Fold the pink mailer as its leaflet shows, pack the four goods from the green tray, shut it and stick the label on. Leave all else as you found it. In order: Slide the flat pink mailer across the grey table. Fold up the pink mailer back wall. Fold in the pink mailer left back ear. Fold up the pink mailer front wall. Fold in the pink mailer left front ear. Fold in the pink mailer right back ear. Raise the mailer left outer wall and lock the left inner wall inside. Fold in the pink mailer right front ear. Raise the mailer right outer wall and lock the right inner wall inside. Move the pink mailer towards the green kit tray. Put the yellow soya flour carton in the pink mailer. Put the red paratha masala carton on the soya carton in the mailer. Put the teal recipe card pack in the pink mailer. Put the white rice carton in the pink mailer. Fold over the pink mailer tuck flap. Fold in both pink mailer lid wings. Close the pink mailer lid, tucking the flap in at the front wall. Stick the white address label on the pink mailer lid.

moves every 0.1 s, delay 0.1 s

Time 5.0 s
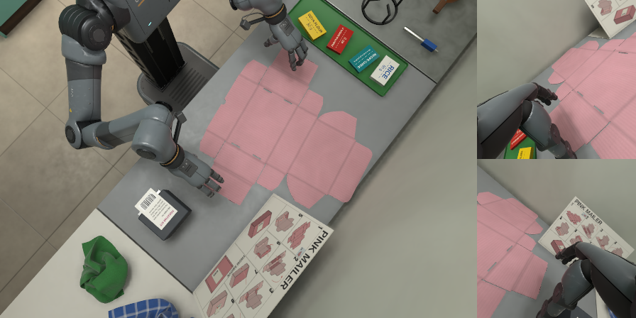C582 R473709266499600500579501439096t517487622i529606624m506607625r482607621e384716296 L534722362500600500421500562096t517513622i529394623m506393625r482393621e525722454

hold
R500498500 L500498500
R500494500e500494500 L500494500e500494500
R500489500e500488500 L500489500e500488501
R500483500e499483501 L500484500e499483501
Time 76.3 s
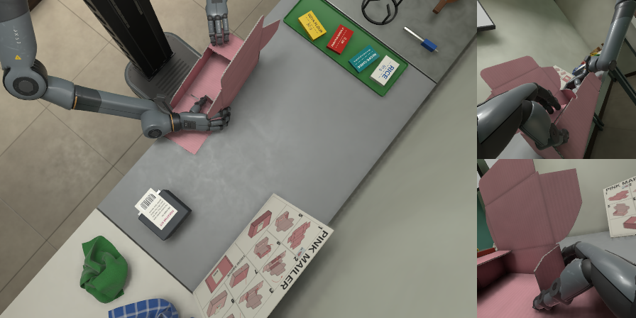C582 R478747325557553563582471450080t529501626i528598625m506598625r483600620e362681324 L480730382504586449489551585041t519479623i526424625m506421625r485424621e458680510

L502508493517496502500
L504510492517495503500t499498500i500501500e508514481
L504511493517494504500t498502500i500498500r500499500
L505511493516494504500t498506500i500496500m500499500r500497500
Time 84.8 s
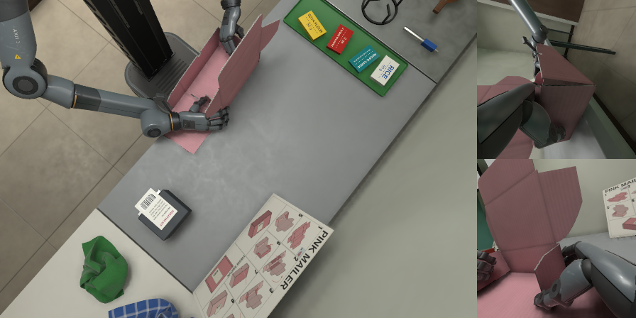C582 R478747325558553562581470449070t530505625i528595624m506590625r483599620e362681325 L501740376557571459554505584022t515473623i525433624m506436623r486432620e477684499

Lt499499499
Li500500499
hold
Lt500497499
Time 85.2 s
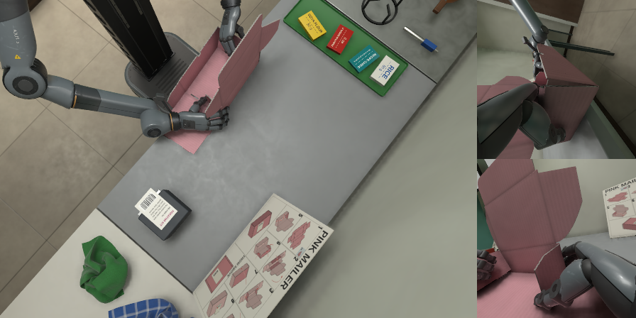C582 R478747325558553562581470450070t530505625i528594624m506590625r483599620e362681325 L501739376556573460554505584028t514475623i526430624m506433623r485431620e478683499

Li500501500
L501502498t500496499i500502500
hold
Lt501496499i500503500
Lt501495499
hold
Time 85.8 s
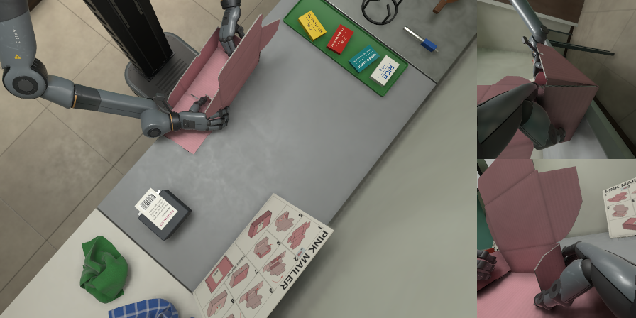C582 R478747325558553562581470450070t530505625i528594624m506590625r483599620e362681325 L501740376556573460554505584027t514475622i526431624m506432623r485431620e478683498

hold
L502504499501501498500t503499501i500500501m500498501r500503501
L503506499501501496500t503492500i500504500m500500501r500504501
L503508499501501496500t504483497i499509498m500503500
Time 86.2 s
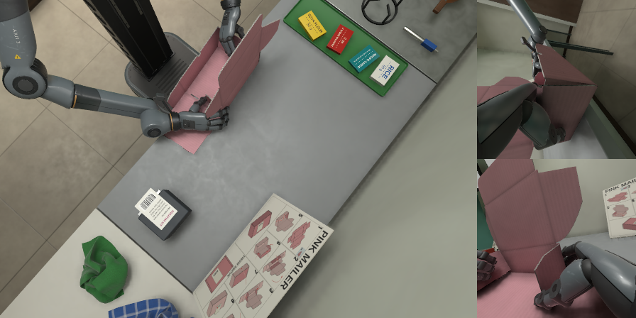C582 R478747325558553562581470450070t530505625i528594624m506590625r483599620e362681325 L501740376557572460554503584028t515475622i526430625m506432624r486432621e478683498

L503508499501501496500t503474492i499515496m500507498
L503508499
L502509499t504475491i499513496m500507498r500503500
L502510498m500504499
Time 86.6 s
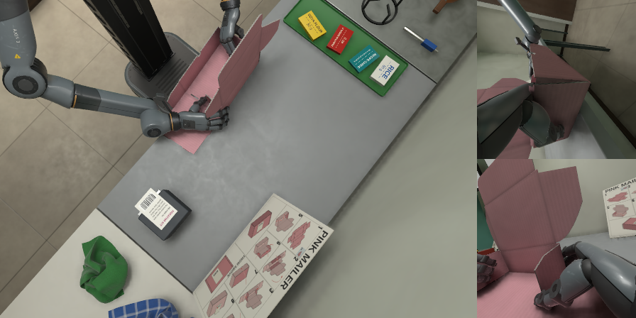C582 R478747325558553562581470450070t529505625i528595624m506590625r483599620e362681325 L502742376560569460555500584016t515469622i525437623m506438622r486435621e476684498

L502512499t505476491
L503513499t506475491i499511496
L503514499t506476491
L503514499t506477492i499510497
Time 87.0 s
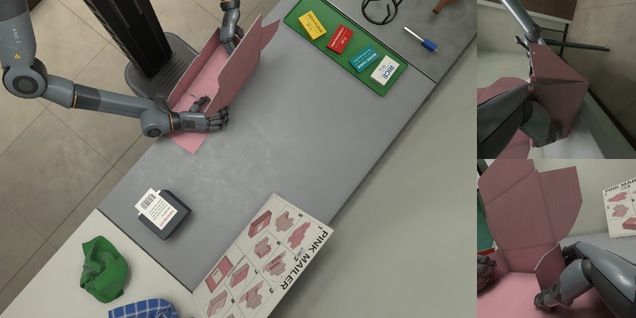C582 R478747325558553562581470449070t529505625i528595624m506590625r483600620e362681325 L502742377560570461554500584013t513469622i525438623m506440622r486438621e476684498

Lt506478492i499509497
L503514499t506479493m500501500
Li499508497
Lt506480493
hold
Lt506478492i499509497
Lt506476491m500502499
L504513500t506475491i499510496
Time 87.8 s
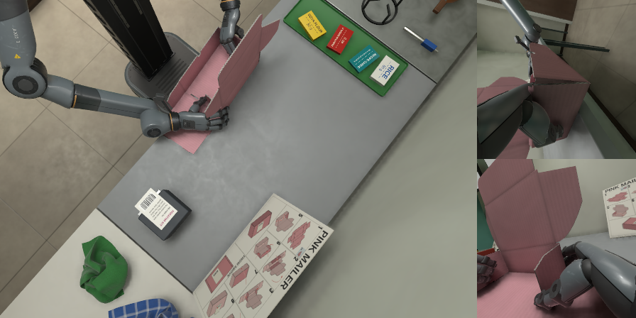C582 R478747325558553562581470449070t529505625i528595624m506590625r483600620e362681325 L502742377560570462554500584013t513469622i525439623m506440622r486438621e477684498

hold
L504512500
hold
L505512501
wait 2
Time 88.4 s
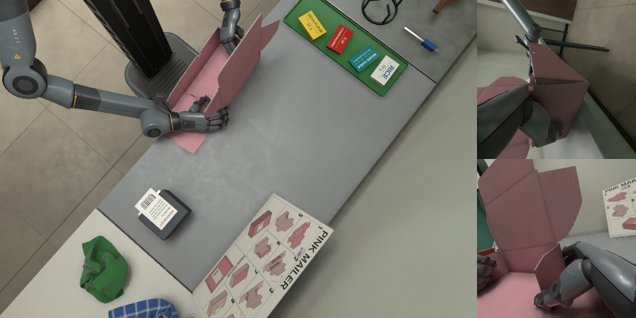C582 R478747325558553562581470449070t529505625i528595624m506590625r483600620e362681325 L502742377560570462554499584012t513468621i525439623m506440622r486438621e477684498

hold
L505511501
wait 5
L504508500
L503505499
hold
L503505499
